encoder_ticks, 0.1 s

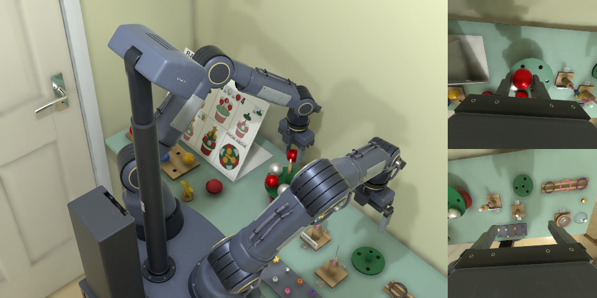R joints 6 17 5 98 -23 66 10, 444 -278 280, 0 0 -100, -2 -100 0, 110. L joints -22 51 -8 79 -15 58 25, 543 68 171, 0 0 -100, -1 -100 0, 43. Torso joints 557. Base. Camera -499 -785 1497, 47 54 -70, 76 -65 2
2114,2242,2106,3163,1781,2804,2160,110,1794,2627,1952,2941,1875,2703,2330,43,557,0,0,2048

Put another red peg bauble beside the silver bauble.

2114,2242,2106,3163,1781,2804,2160,110,1805,2656,1949,2954,1871,2659,2332,33,557,0,0,2048
